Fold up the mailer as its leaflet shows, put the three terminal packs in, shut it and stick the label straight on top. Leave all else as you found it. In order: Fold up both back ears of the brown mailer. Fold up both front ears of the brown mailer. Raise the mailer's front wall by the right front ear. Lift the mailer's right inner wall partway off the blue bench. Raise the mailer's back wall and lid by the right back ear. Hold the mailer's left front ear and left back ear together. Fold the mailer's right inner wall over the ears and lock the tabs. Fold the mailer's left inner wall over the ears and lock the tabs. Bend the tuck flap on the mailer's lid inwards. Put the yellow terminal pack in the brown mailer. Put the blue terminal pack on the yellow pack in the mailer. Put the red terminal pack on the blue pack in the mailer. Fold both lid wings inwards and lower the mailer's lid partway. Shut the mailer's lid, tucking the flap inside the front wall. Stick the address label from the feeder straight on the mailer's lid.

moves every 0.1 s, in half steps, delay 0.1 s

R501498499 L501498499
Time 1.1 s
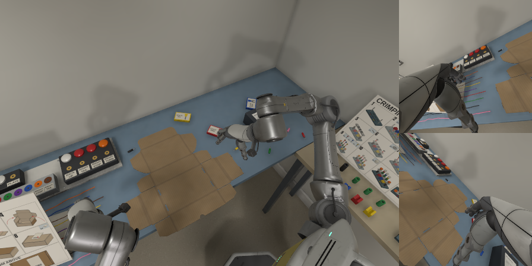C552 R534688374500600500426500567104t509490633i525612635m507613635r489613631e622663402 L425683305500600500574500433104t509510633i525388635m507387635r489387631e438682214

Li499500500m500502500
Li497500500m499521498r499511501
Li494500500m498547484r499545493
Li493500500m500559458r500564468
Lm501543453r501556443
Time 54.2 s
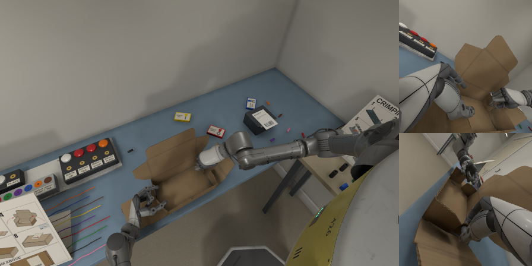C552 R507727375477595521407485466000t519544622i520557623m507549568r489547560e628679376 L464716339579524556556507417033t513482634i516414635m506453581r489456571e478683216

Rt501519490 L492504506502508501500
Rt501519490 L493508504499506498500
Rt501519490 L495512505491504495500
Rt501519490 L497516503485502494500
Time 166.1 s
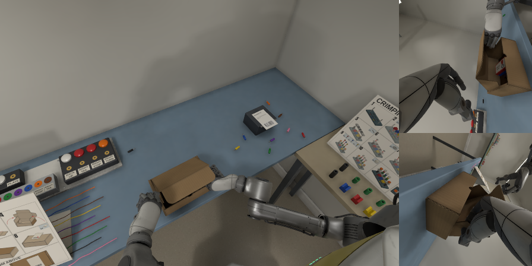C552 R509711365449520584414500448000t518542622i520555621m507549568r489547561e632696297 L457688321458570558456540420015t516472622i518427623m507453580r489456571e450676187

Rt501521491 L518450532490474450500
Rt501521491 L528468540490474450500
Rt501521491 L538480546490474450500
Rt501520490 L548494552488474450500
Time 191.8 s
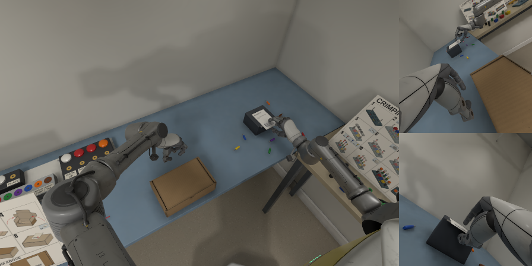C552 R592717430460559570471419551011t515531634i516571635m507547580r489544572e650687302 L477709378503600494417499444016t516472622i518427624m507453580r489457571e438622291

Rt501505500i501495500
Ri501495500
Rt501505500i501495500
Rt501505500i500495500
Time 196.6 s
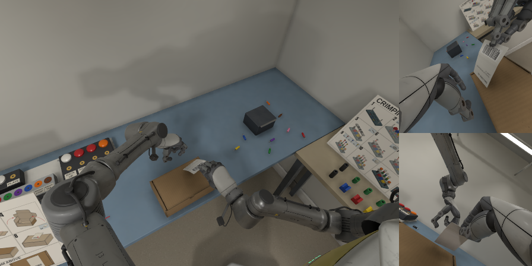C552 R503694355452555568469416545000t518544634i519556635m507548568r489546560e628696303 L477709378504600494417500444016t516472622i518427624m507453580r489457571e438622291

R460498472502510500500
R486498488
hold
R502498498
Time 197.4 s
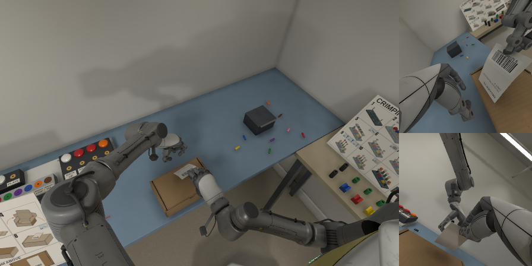C552 R495693350456554572471416546000t518544634i519556635m507548568r489546560e614699294 L477709378504600494417500444016t516472622i518427624m507453580r489457571e438622291

R504500500
L504498498
hold
hold
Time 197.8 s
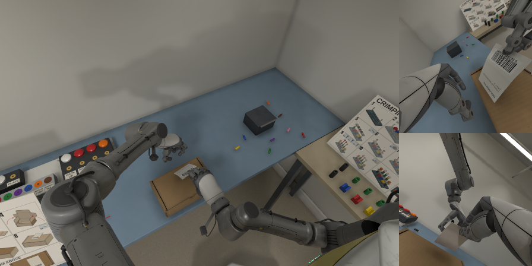C552 R495693350456554572471416546000t518544634i519556635m507548568r489546560e614699294 L477709378504600494417500444016t516472622i518427624m507453580r489457571e438622291

hold
R502514500 L502496498
R502530500
R504536498
R506536492t503510496i500492496
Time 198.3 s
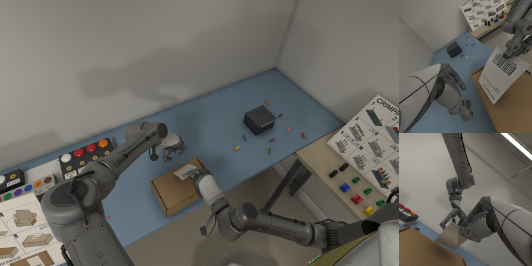C552 R495696350456554571471416546000t518544634i519556635m507548568r489546560e614699293 L478709378504600494417500444016t516472622i518427624m507453580r489457571e438622291

R508536490
R508534488
R508532488
R506530488
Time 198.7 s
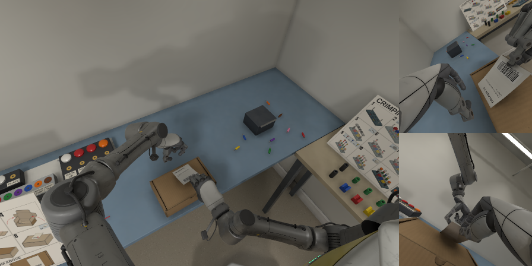C552 R496704349456554572471416546000t518545634i518557635m507548568r489546560e616699291 L478709378504600494417500444016t516472622i518427624m507453580r489457571e438622291

R506528490
R506522492
R504514494
R502506496
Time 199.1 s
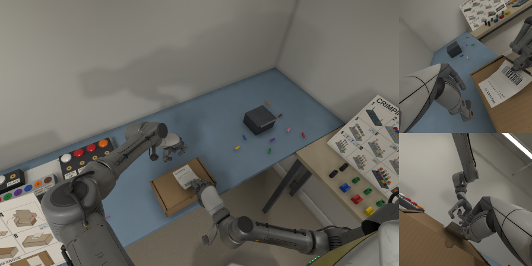C552 R497710347456554571471416546000t518545634i518557635m507548568r489546560e617699289 L478709378504600494417500444016t516472622i518427624m507453580r489457571e438622291

R502502498
hold
hold
hold
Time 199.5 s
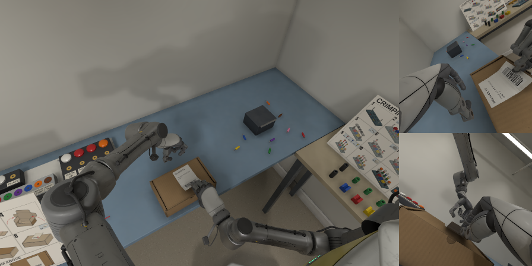C552 R497712346456554572471416546000t518545634i518557635m507548568r489546560e617699288 L478709378504600494417500444016t516472622i518427624m507453580r489457571e438622291

R500498494500506500500 L518510474
R498498492500508500500 L534522448
R498498490500506500500 L540530432e476496476
R500498494 L538528436e482494482
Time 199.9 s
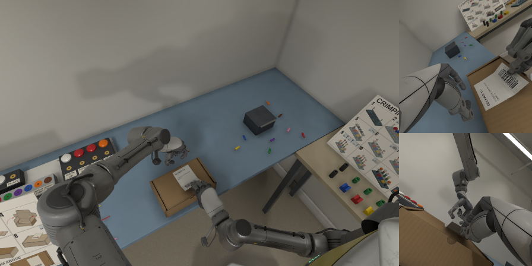C552 R497712346458554573473416547000t518545634i518557635m507548568r489546560e615700286 L481711373503600494417499444016t516472622i518427624m507453580r489457571e436622289

L526528460e494506490
L512528486e506522500
L504530498e512528506
L502528500
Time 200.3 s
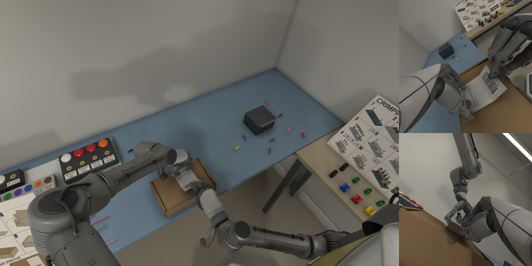C552 R497711345459554573473416547000t518545634i518557635m507548568r489546560e614700286 L486717364504600494417500444016t516472622i518427623m507453580r489457571e434622286

L500526496
Rt502507498i501494498 Lt500500501i499498502
R500498500t501502499i501498499 Lt500497501i500501501m500500499r500500499
R500494498t500499500i500501500 Lt500494500i500504500m500500496r500500497
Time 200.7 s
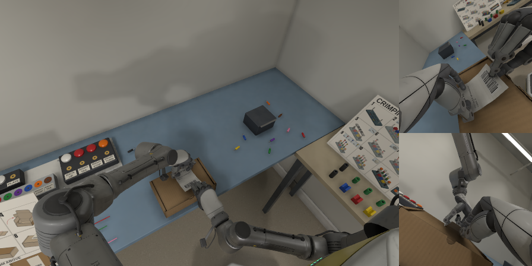C552 R497711345459554573473416547000t518545634i518557635m507548568r489546560e614700286 L486718365504600495417500444016t516473621i518428621m507453580r489457571e434623287

R502494498 Lt500492500i500505500
R502492496i499501500 Lt500493500m500500496r500500497
R504494496t500499500i500501500 Lt500495501m500500497r500500497
R504494494t500498499i500503500 L502520496500502500500t500495501m500500497r500500497
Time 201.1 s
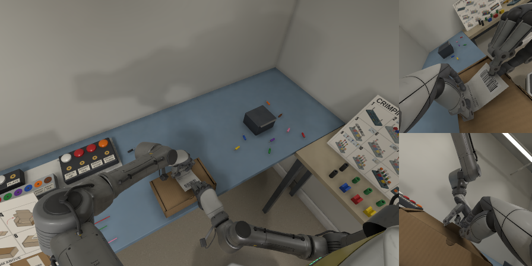C552 R497711345459554573473416547000t517543634i518558635m507548568r489546560e614700286 L486719365504600494417500444011t517470619i519432620m507453576r489457568e434623287

R506496492t499492499i499508500m500499503r500499503 Lt500496502m500500497r500500497
R506496492t499491500i499508501m500497505r500498506 Lt500497502i500499502m500500497r500499497
R508496492t499492500m500499508r500497507 Lt499498502m500500497r500499497
R508494490t499495500i499503501m500500505r500498507 Lt499500503i499497503m500499497
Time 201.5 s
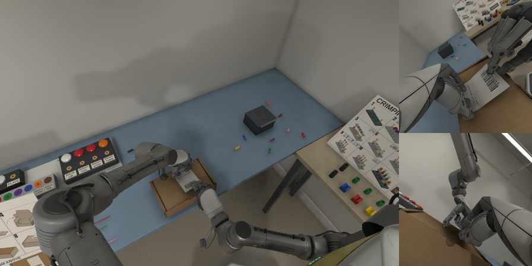C552 R497710345459554573473416547004t516535634i517564635m507547571r489545563e615700286 L486719365503600494417500445009t517469619i519434620m507453572r489457565e434623287

R508496490m500500503r500499505 Li499496503m500499499r500499499
R508496490t500499500m500500502 Lt499501503m500500502r500499501
R506498496t500502500i500501500m499500502 Li499495503m500500504r500500503
R502498498m499500502r500500501 Lt499502502m500501504
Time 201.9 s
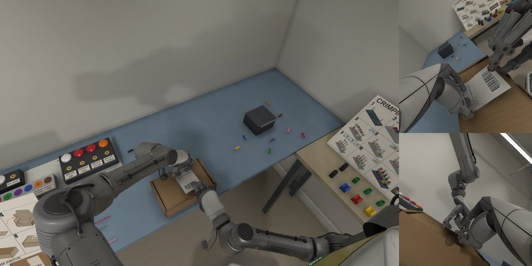C552 R498710343459554573473416547010t515531634i517567636m507547576r489543570e616700284 L486719365503600495417500445009t517468619i519434620m507452570r489455563e434623287

R502498498t500502500m500500502 Li498494503m500500503r500501503
R502498498m500500503 Lt499503503m500500503r500501503
R504498498t500501500
R504498498 Lm500500502r500500502
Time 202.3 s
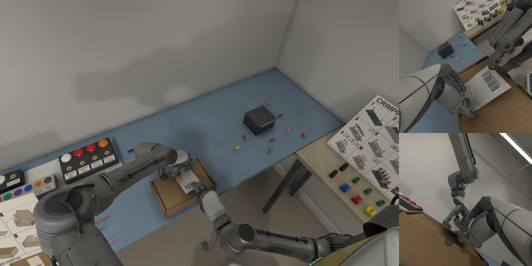C552 R499709342459554573473416547008t516533634i517568636m507546579r489543571e616700284 L486719365503600495417500445009t517468619i519434620m507453575r489456567e435623287

R504500498 Lm500500502
R504498496 Lr500500501
R508496490 Lr500500501
R512496482 Lm500500501
